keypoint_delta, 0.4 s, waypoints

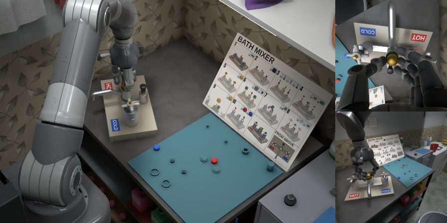R -143 1204 1358, 0 100 -1, -25 0 97, 26, tips 0 -23 174, 30 21 176, 0 27 178, -30 21 176. Base. Camera 1343, 0 71 71, 100 0 0

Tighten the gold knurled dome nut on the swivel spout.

R497499500471500521531500482t500509498i500497500m500490498r500497500 B500500500
